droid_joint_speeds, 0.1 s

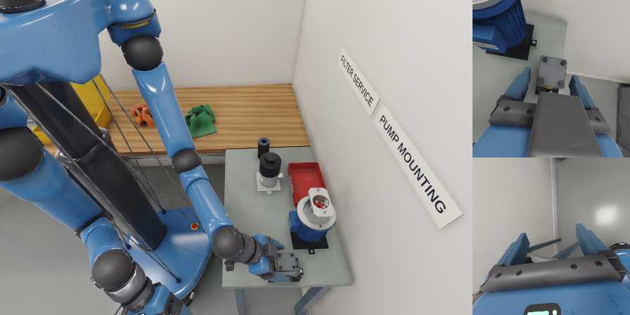R joints 20 -13 140 0 -87 -133, 431 -345 163, 60 -22 -77, -76 -44 -47, 94. L joints -41 32 69 -37 -81 62, 625 -87 104, 62 25 -74, 37 -93 0, 80. Torso joints 669. Base. Camera 606 -330 836, -27 60 -75, 93 36 -4

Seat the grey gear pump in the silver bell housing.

[0.00, 0.00, 0.00, 0.00, 0.00, 0.00, 0.00, 0.06, 0.06, -0.22, 0.00, 0.16, 0.05, 0.15, 0.000, 0.000, 0.000, 0.00]
